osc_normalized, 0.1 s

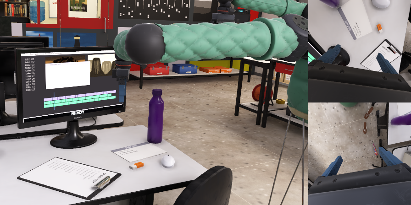R 702 58 1245, 0 0 -100, 0 100 0, 110. L 572 650 1007, 0 0 -100, -89 45 0, 110. Camera -815 1244 1377, 85 -46 -25, -46 -89 5

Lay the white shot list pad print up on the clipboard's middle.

[0.000, 0.000, 0.000, 0.000, 0.000, 0.000, -1.00, -0.017, 0.001, -0.145, -0.003, -0.004, 0.147, -1.00]
